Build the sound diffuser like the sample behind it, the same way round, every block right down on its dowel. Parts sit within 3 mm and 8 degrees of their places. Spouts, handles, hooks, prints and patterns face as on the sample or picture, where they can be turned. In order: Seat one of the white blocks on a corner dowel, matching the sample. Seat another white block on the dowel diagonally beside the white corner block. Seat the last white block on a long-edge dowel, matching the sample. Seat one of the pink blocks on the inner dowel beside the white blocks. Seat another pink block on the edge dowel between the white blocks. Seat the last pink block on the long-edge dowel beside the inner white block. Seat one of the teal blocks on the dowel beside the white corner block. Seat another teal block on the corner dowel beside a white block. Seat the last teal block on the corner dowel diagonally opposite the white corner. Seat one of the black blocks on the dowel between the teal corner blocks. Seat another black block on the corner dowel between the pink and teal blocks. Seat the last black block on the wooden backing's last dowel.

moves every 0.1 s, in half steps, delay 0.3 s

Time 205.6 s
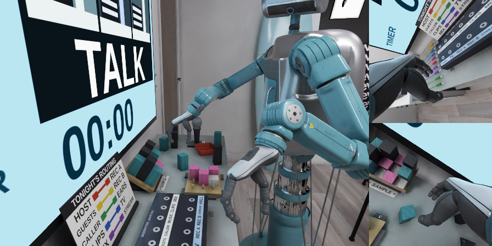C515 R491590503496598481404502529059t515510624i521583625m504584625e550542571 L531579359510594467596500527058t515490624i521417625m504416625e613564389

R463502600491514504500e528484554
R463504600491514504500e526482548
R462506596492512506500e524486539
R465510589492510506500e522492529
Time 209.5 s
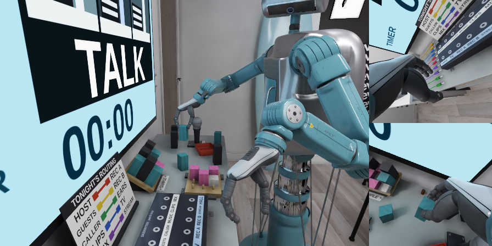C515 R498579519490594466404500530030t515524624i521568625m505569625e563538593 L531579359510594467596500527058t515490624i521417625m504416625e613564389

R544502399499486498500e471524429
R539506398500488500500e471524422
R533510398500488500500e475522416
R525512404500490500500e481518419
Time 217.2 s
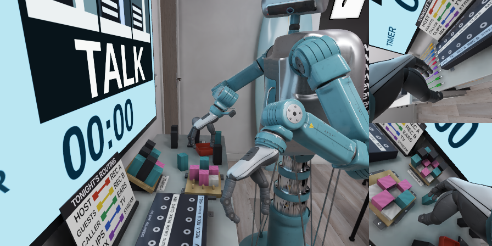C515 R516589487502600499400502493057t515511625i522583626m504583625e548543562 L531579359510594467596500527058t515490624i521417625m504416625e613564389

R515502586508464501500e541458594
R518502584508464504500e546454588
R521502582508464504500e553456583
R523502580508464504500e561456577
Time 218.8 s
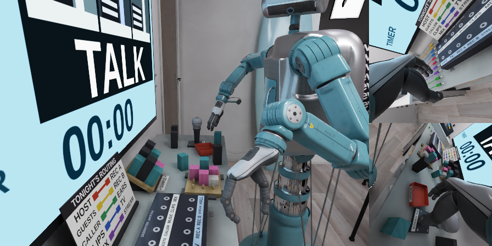C515 R537590558477597512455500411059t515510625i522584626m504584625e600509621 L531579359510594467596500527058t515490624i521417625m504416625e613564389

R510510517
hold
hold
hold
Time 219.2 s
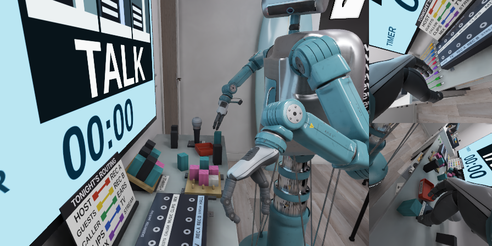C515 R544593569471595509469500405059t515510625i522584626m504584625e611507621 L531579359510594467596500527058t515490624i521417625m504416625e613564389

R502522499500498500500t500506500i500496500m500494500
R504544499500496500500t500511500i500490500m500489500
R504550499t500512500i500489500m500488500
R504542499t500511500i500487500m500488500
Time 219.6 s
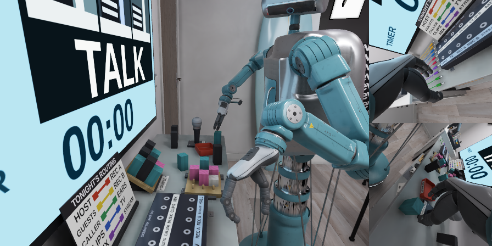C515 R544594569471595509470500404058t515510625i522583626m504584625e611507621 L531579359510594467596500527058t515490624i521417625m504416625e613564389

R503526500t500510500i500486500m500488500
R500512500t500501500i500496500m500498500
Rt501511497i499494497m500498498
R501506502500500500500t503524493i499488495m500496497
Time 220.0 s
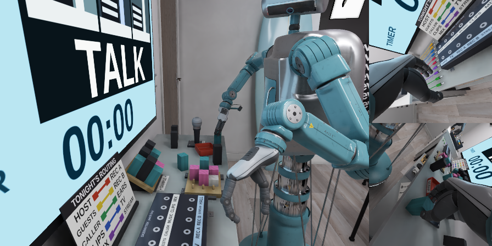C515 R545603569471595509472500404033t515522625i522570626m504570626e606509621 L531579359510594467596500527058t515490624i521417625m504416625e613564389

Rt504531490i499482494m500492497
Rt503529490
Rt504530490i499480494m500489497
hold
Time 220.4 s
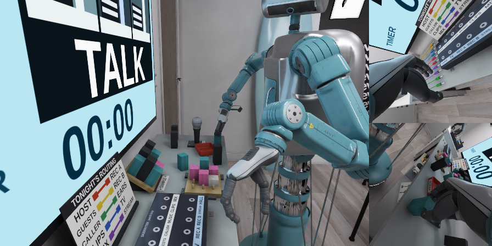C515 R545604569471595509472500404031t515523624i521569625m504569625e605510621 L531579359510594467596500527058t515490624i521417625m504416625e613564389

hold
R499484498
R498462497
R492436489500498500500
R486422478
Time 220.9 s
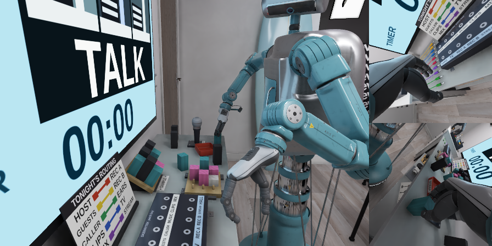C515 R545604569471595509472500404030t515524624i521569625m504569625e605510621 L531579359510594467596500527058t515490624i521417625m504416625e613564389

R470420457500498500500
R459430438500496500500
R452444423
R451458415500496500500
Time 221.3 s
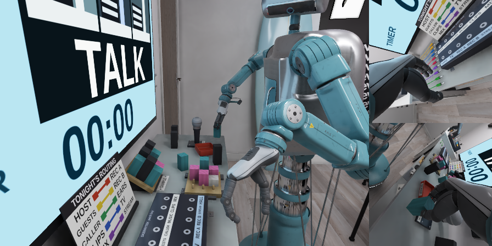C515 R543591566471595508473500404030t515524624i521569625m504568625e610507621 L531579359510594467596500527058t515490624i521417625m504416625e613564389

R450470407498496501500
R452480403498496501500e390508470
R457488402t502530490e390512460
R460492400500496500500e393516451
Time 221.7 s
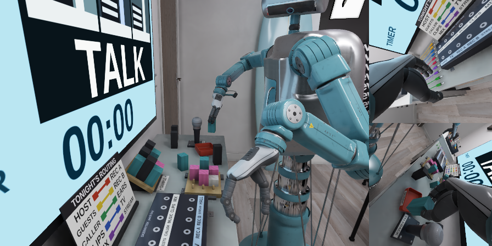C515 R533580549471595508476501403030t515524624i521569625m504568625e597507620 L531579359510594467596500527058t515490624i521417625m504416625e613564389

R465496396e399522443
R469496396498496501500e406522435
R475496394498496501500
R478494394500496500500
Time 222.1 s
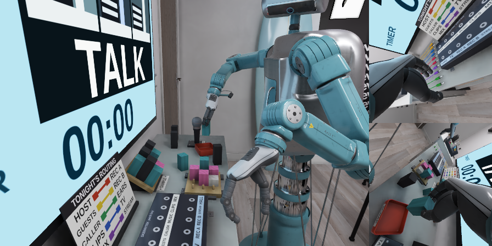C515 R524577529471595507479501402030t515524624i521569625m504568625e574510613 L531579359510594467596500527058t515490624i521417625m504416625e613564389

R482494393500496500500
R488496394498496501500
R494496392498496501500
R497496392500496500500e448510404
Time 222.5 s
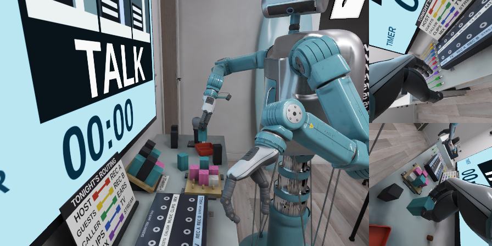C515 R518576506471595506481501402030t515524624i521569625m504569625e555515598 L531579359510594467596500527058t515490624i521417625m504416625e613564389

R501494392500496500500e455506401
R507496392498496501500e465512401
R511500392498496501500e473514400
R515504394e480514397
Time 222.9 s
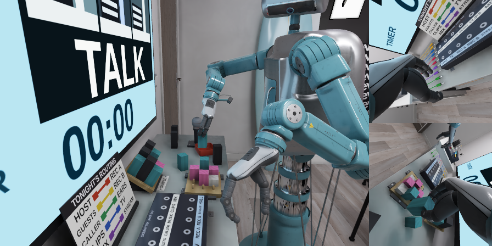C515 R516576484471595506484501401030t515524624i521569625m504569625e542518579 L531579359510594467596500527058t515490624i521417625m504416625e613564389

R518508394500496500500
R522514396e503530400
R523524408498496501500e518554414
R521534424e530570430
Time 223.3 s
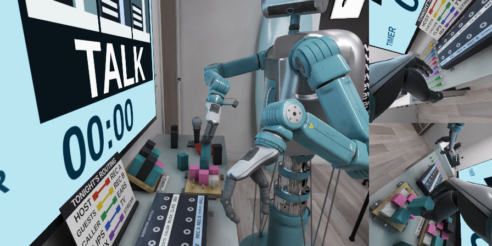C515 R519576461470595505486501401030t515524624i521569625m504569625e536521557 L531579359510594467596500527058t515490624i521417625m504416625e613564389

R515540454e532566456
R508538477e528554477
R502524493e517532492
hold
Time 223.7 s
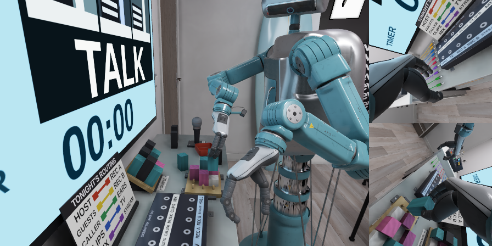C515 R523582443470595504488500401030t515524624i521569625m504569625e539530539 L531579359510594467596500527058t515490624i521417625m504416625e613564389

R500500500
R500500500500498500500
hold
hold
R500500500500494500500
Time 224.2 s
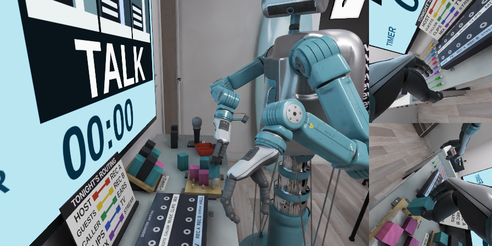C515 R524586441470595504488500401030t515524624i521569625m504569625e543537536 L531579359510594467596500527058t515490624i521417625m504416625e613564389

R500502500501490502500
R500512500
R500522500500498500500
R502526499
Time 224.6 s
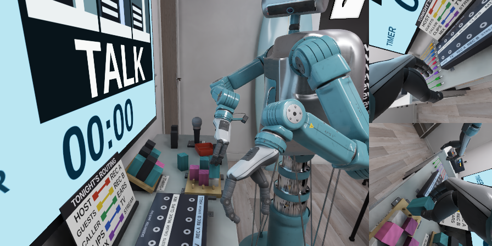C515 R524586441470595503491500400030t515524624i521569625m504569625e542537536 L531579359510594467596500527058t515490624i521417625m504416625e613564389

R500526500t501530490m501489496e513524498
R500524500e516526498
R498520501e514524499
R497516502e510514500
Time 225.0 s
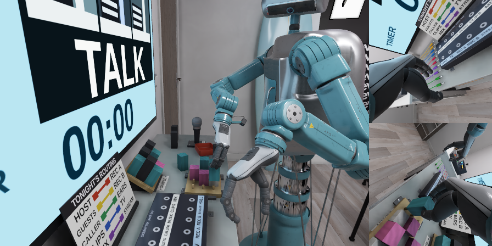C515 R524590441469595502493500400030t515524624i521569625m504569625e543538536 L531579359510594467596500527058t515490624i521417625m504416625e613564389

R496516505e507510502
R498516504
R501516502
R501516502500502500500
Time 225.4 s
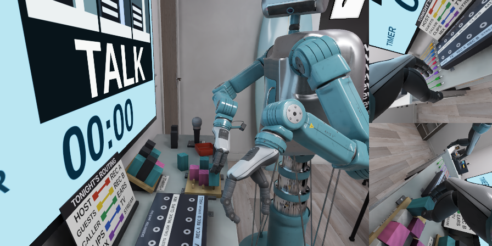C515 R523594441470595502493500400030t513524624i521568625m504569625e546543536 L531579359510594467596500527058t515490624i521417625m504416625e613564389

R500514503t504529490
R501514504502502499500
R499514506
hold
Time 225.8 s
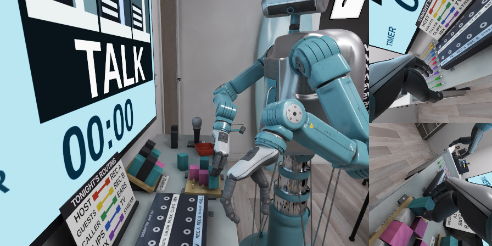C515 R523597442469595502493500400030t513524624i521568625m504569625e547544536 L531579359510594467596500527058t515490624i521417625m504416625e613564389

hold
R500510503t503515496i500490497m500494498
R498506501t499500500i500499500m500499500
R498504501500500500500t500499500i500501500m500501500
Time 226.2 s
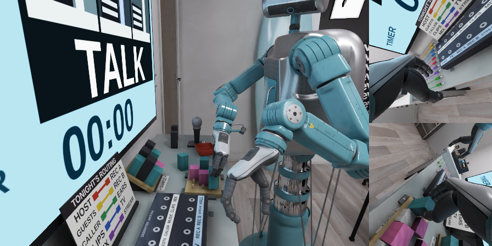C515 R523597442469595502493500400030t513524624i521568625m504569625e547545536 L531579359510594467596500527058t515490624i521417625m504416625e613564389

R498496501500500500500t500499500i500502500m500502500
R494470502500502490500t500499500i500502500m500503500
R491446502500502480500t500498500i500503500m500503500
R493456500500502483500t500497500i500503500m500503500
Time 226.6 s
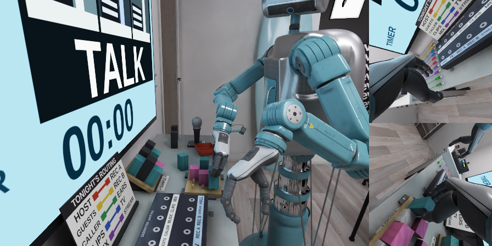C515 R523597442469595502493500400034t512521624i521569625m504570625e547545536 L531579359510594467596500527058t515490624i521417625m504416625e613564389

Rt501498500
Rt502500500
hold
Rt502501500
